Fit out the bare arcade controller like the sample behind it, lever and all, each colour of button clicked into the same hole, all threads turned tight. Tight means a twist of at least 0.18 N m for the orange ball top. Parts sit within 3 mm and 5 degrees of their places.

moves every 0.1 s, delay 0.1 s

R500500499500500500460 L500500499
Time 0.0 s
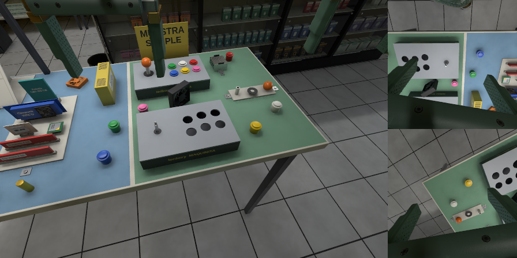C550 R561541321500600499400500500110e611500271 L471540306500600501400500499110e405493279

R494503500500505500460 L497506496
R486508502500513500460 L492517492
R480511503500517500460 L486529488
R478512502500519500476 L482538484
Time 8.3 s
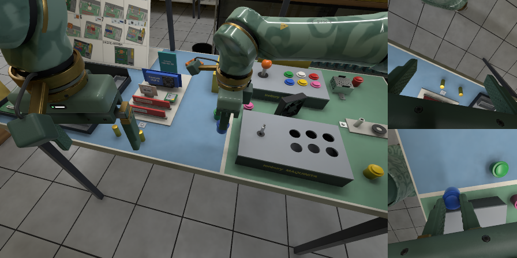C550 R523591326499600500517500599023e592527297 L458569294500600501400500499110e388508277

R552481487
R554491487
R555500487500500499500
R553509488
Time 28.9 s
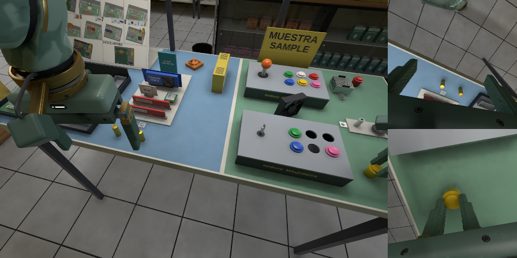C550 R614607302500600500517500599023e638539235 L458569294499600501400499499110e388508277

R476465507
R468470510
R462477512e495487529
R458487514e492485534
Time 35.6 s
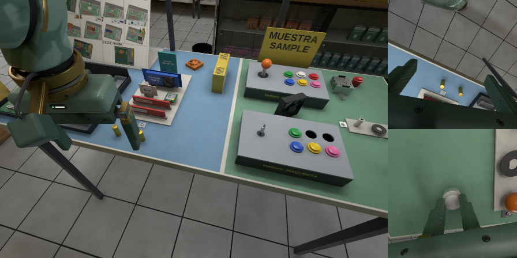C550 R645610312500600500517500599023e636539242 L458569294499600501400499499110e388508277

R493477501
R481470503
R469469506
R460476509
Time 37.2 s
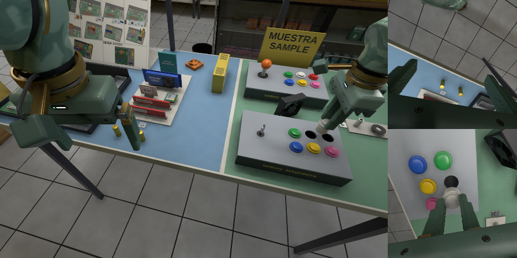C550 R582593326501600500517500599023e625534269 L458569294499600501400499499110e389508277

hold
hold
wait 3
R501499499
hold
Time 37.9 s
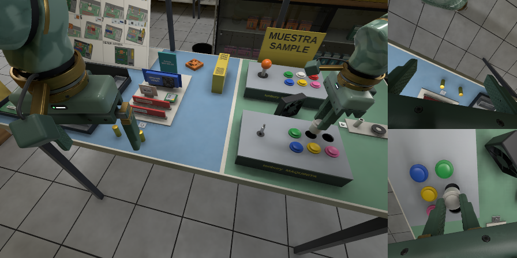C550 R581594327500600500517500599023e625534270 L458569294499600501400499499110e388508277

hold
hold
R500504500
R500508500
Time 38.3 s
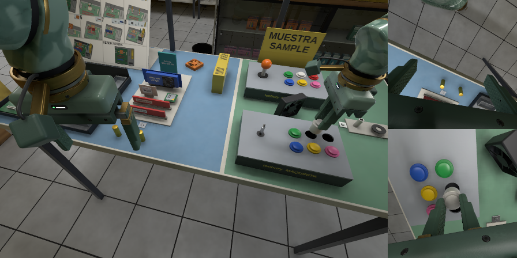C550 R581595327500600500517500599023e625534270 L458569294499600501400499499110e388509277

R500509500
R499508500
R499509499
R500510499
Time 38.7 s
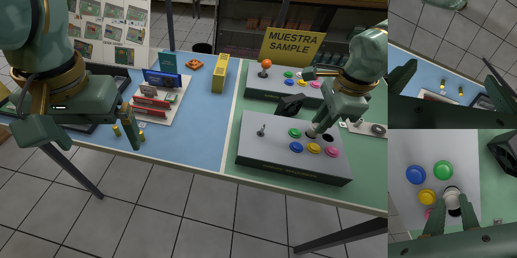C550 R581599327500600500517500599023e625536270 L458569294499600501400499499110e388508277

R500511500
R500512500
R500512500
R500511499
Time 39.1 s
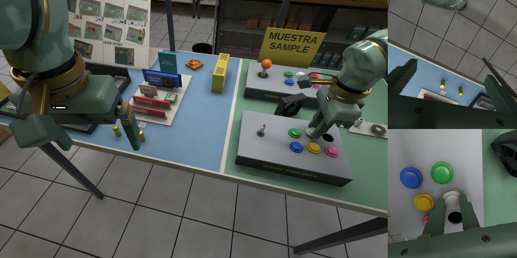C550 R581604327500600500517500599023e625538270 L458569294499600501400499499110e388508277

R500509499
R500512499
hold
R500510500
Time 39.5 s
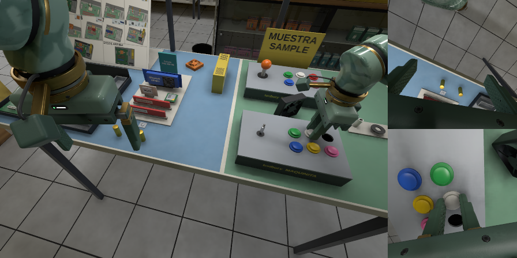C550 R581605327500600501517499599023e625538271 L458569294500600501400500499110e389509278

R501505499
R501499499
R500498499
hold
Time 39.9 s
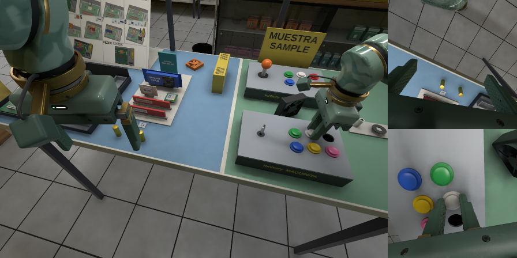C550 R581604326500600500517500599023e625538270 L458569294499600501400499499110e388508277

hold
hold
R500498500500500500510
R501497500500500500505
R503489500500499500500
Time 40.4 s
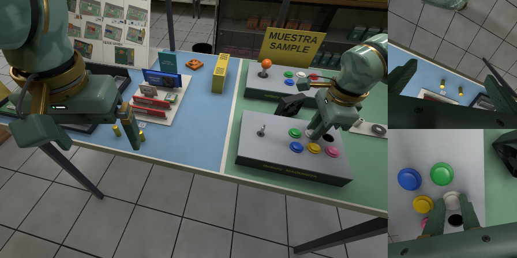C550 R581604327500600500517500599033e625538270 L458569294499600501400499499110e388508277

R507480501500497500500
R522477504500493500500
R537478507499490500500
R544480509499488500500
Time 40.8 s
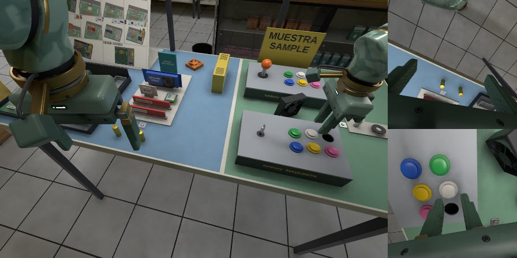C550 R588596328500600500509500600028e627534267 L458569294499600501400500499110e389509277

R546480511500488500500
R545480511501488500500
R545480510500488499500
R545480510500488499500
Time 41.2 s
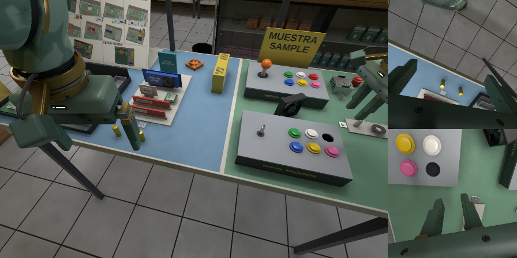C550 R608587333499600500491500600028e628531264 L458569294499600501400499499110e388508277

R544480510500488499500
R544480510500488499500
R541482509500488499500
R532486508501491499500
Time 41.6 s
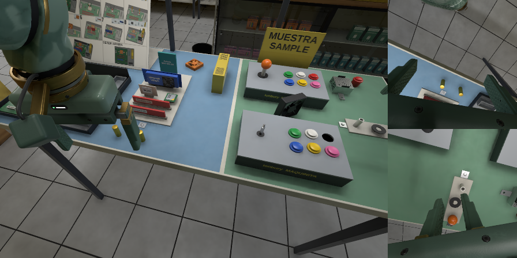C550 R627579338499600500473500596028e626527266 L458569294499600501400499499110e388508277

R522490506501494499500
R511495503
hold
hold
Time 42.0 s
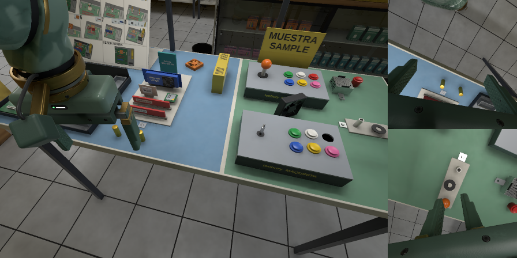C550 R635575340500600500466500594028e625526268 L458569294499600501400499499110e388508277

hold
hold
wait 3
B500498501
B499494505
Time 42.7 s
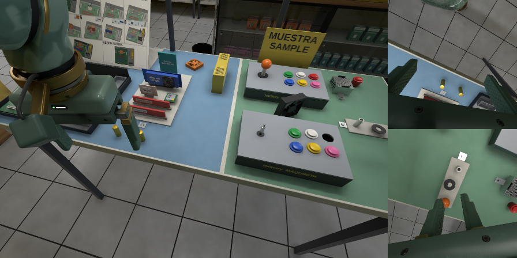C550 R635575340500600500466500594028e625526268 L458569294499600501400499499110e389508277

B498487510
R500500499 B498479514
B497472519
B497466523
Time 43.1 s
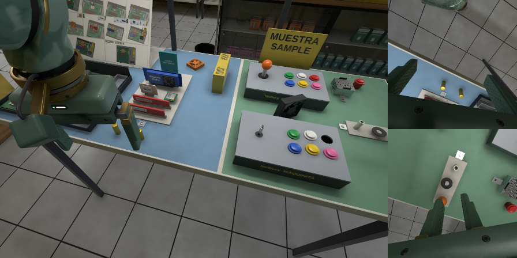C550 R635575340500600500466500594028e626526269 L458569294500600501400500499110e390509276

B496461527
B496456531
B496453533
B495450535
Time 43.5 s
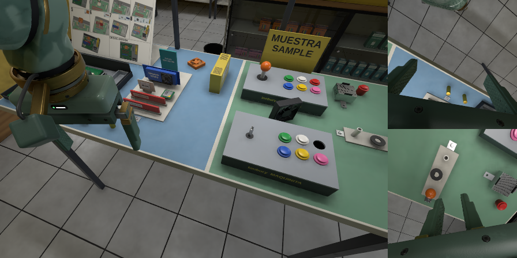C550 R635575340500600500466500594028e627526270 L458569294500600501400500499110e390509276

B495448536
B495448536
B495448536
B496449535
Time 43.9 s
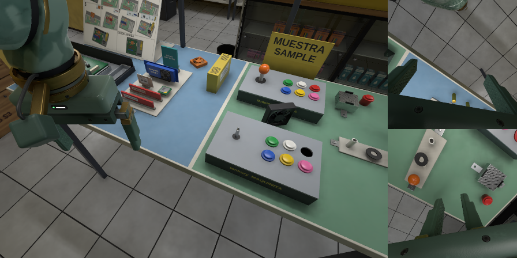C550 R635575340500600500466500594028e626526270 L458569294499600501400499499110e390509276

B496451534
B496455531
B496460528
B496464525
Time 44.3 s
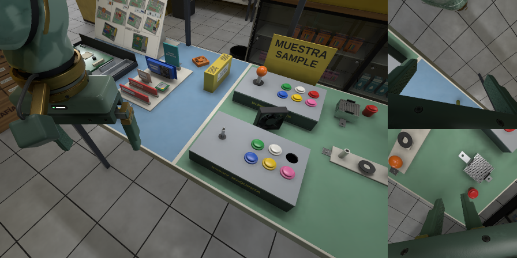C550 R635576340500600500466500594028e626526269 L458569294499600501400499499110e389508276

B497470521
B498477516
B498483512
B499491507
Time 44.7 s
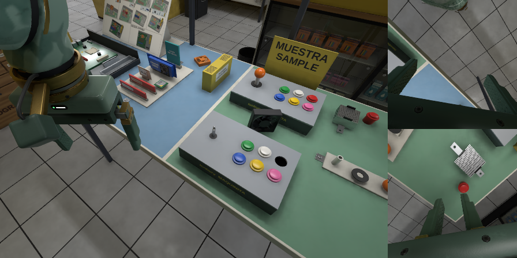C550 R635576340500600500466500594028e625526268 L458569294499600501400499499110e389508277

hold
hold
hold
hold
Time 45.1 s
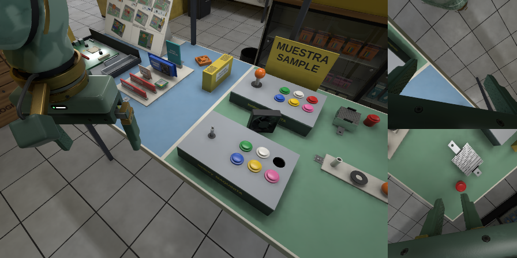C550 R635575340500600500466500594028e625526268 L458569294499600501400499499110e389508277

hold
hold
hold
R502510502
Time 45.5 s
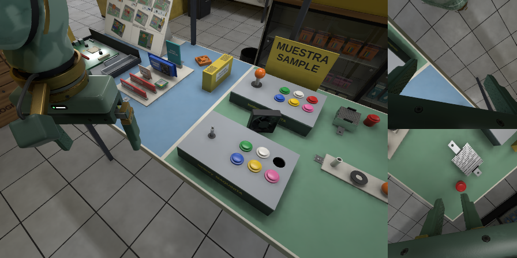C550 R635575340500600500466500594028e625526268 L458569294499600501400499499110e388508277

R505522506
R507532509
R508538511
R509540511
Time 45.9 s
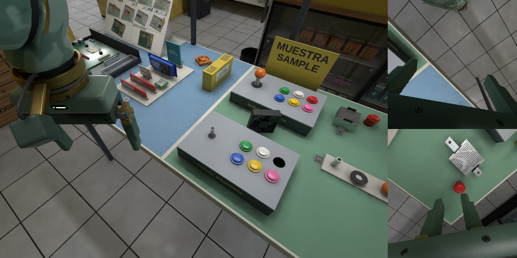C550 R637586343500600500466500594028e622531273 L458569294499600501400499499110e388508277

R508538510
R506529508
R504519505
R502509502
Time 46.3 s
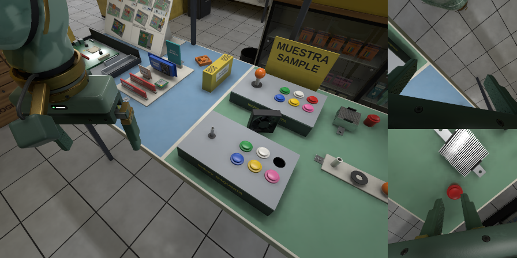C550 R640601347500600500466500594028e618538278 L458569294499600501400499499110e388508277

R501502501
hold
hold
hold
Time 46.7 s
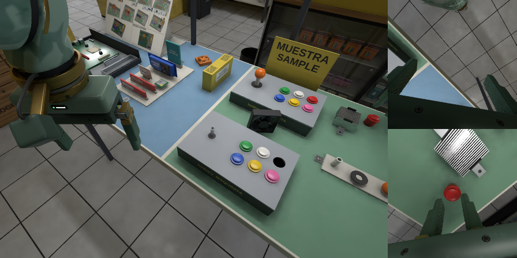C550 R641603347500600500466500594028e618539279 L458569294499600501400499499110e388508277

hold
R501499499
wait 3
R500509499
R501518500
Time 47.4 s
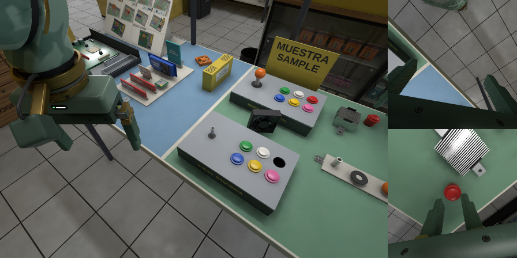C550 R641603347500600500466500594028e618539279 L458569294499600501400499499110e388508277

R501520500499499500500
R500515500
R500507500500500500500
R500502500
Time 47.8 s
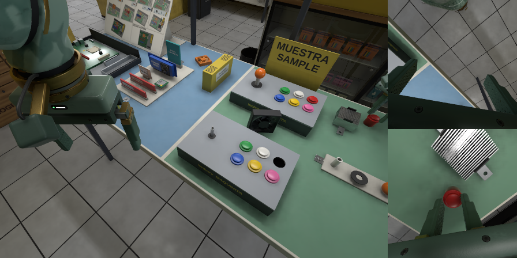C550 R641611347500600499465501594028e616543281 L458569294499600501400499499110e388508277

hold
hold
R500499499500500500484
hold
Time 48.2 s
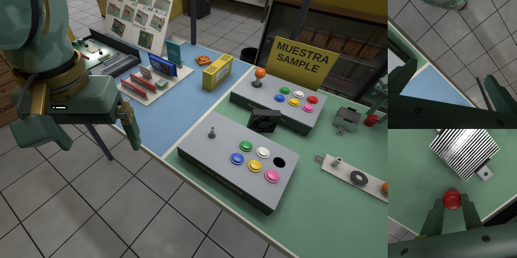C550 R641611347500600499465501594024e616543281 L458569294499600501400499499110e388508277

hold
hold
R499497500
R498485499
R494472497
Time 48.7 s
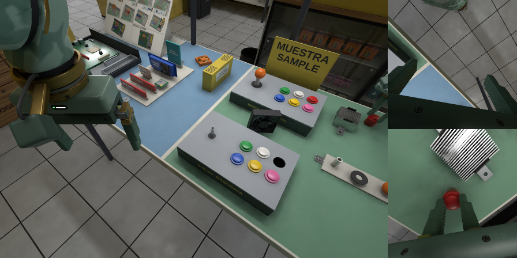C550 R641608347500600499465501594023e616542280 L458569294499600501400499499110e388508277

R483465490
R471466484
R460478480
R453490477
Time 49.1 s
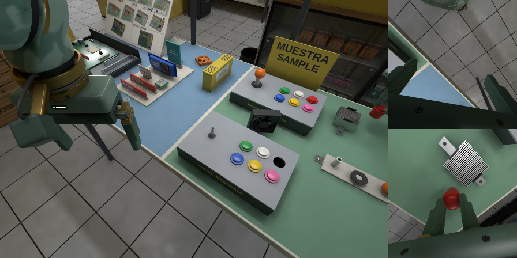C550 R629596342501600500465500594023e625534270 L458569294499600501400499499110e388509277

R450496475
R449497475
R450496476
R450496476
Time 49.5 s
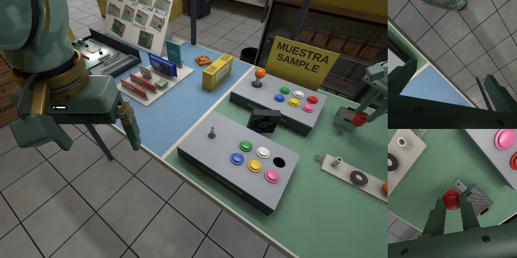C550 R608594331501600500465500594023e629534262 L458569294499600501400499499110e388508277

R449497475
R449497475
R449497476
R449498476
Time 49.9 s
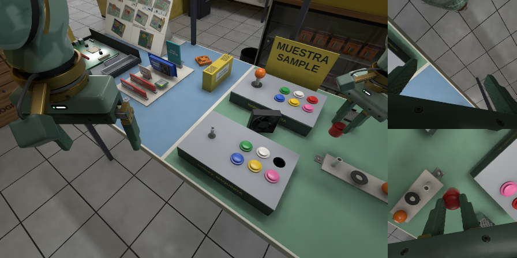C550 R586592321500600500465500594023e629534263 L458569294499600501400499499110e388508277

R449499475
R449499475
R450500476
R453500478
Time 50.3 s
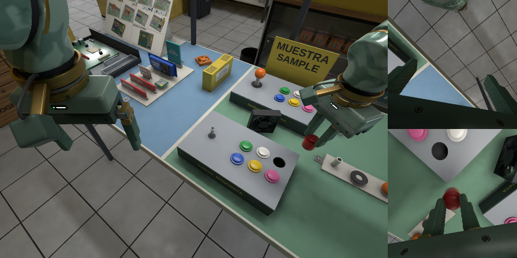C550 R564592310500600500466500594023e624534270 L458569294499600501400499499110e389508277

R462500482e484498521
R473501487
R486501493
hold
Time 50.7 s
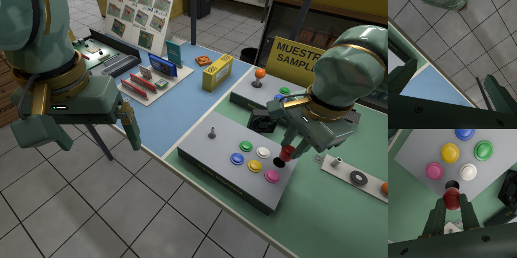C550 R552592304500600500466500594023e619534277 L458570294499600501400499499110e389509277

hold
R500499500
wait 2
R499500500
hold
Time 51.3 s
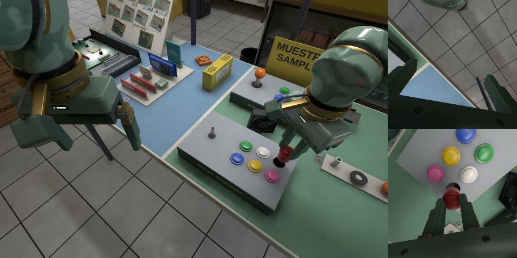C550 R552592304500600500465500594023e619534277 L458569294499600501400499499110e388509277

hold
hold
R500507500
R501513501
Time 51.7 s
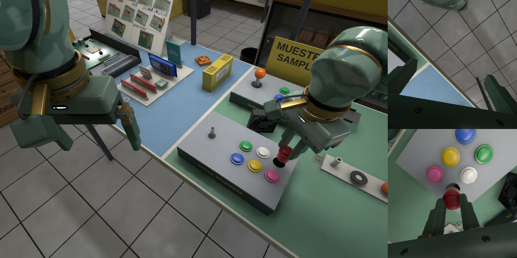C550 R552594305500600500466500594023e619534277 L458569294499600501400499499110e389509277

R501513501
R500510500
R500509499
R500510499
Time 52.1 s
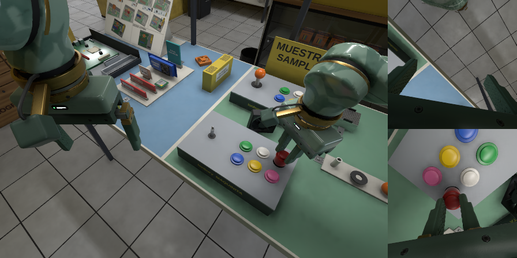C550 R552599305500600500465500594023e619537277 L458569294499600501400499499110e388509277

R500511500
R500512500
R500512499
R500511499
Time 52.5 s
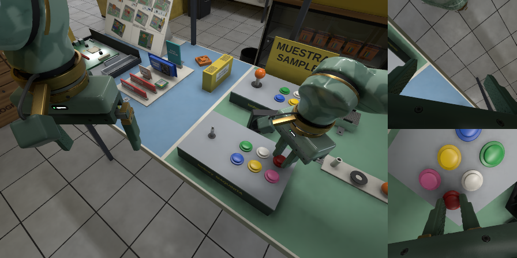C550 R552604305500600500465500594023e619540278 L458569294499600501400499499110e388509277

R500510500
R500512500
hold
hold
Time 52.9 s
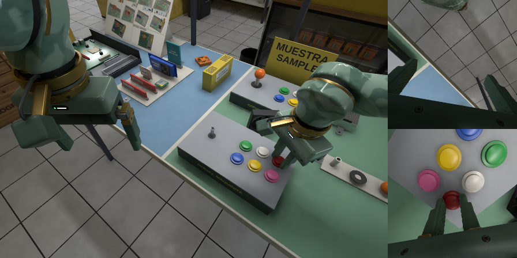C550 R552605305500600500465500594023e619540278 L458570294499600501400499499110e389509278

R500505499
R500499499
R500498499
hold
hold
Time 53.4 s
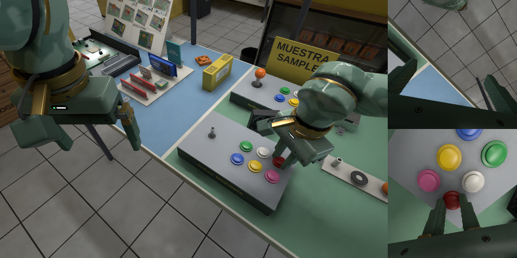C550 R552604305500600500466500594023e619540277 L458569294499600501400499499110e388509277

hold
R500499499500500500510
R500498499500500500505
R504490499
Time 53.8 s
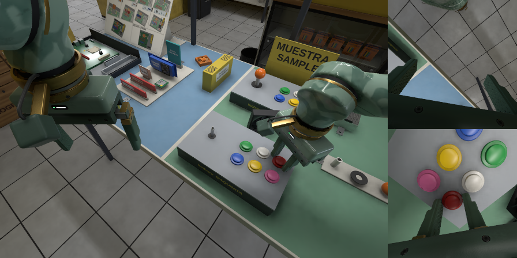C550 R552604305500600500466500594028e619540278 L458569294499600501400499499110e389509277

R511482500500500500504
R529486502
R545495504
R553501504
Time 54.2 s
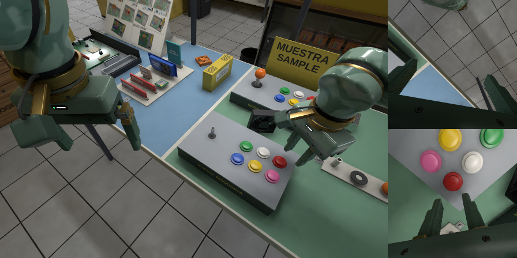C550 R564599306499600500466500594032e626537268 L458569294500600501400500499110e389509277

R554504504
R552508505500500499500
R548511505
R538511503
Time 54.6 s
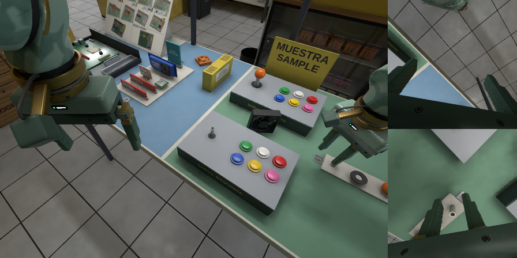C550 R587602308499600500465500594032e633538253 L458569294500600501400500499110e388509277

R527508502
R514504501
hold
hold
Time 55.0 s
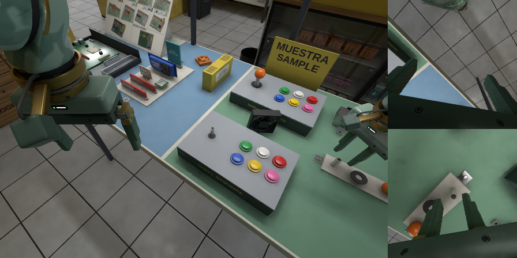C550 R594605308500600500465500594032e635539250 L458569294499600501400499499110e388509277

hold
R499508501
R499517501
R500519501
R500516500
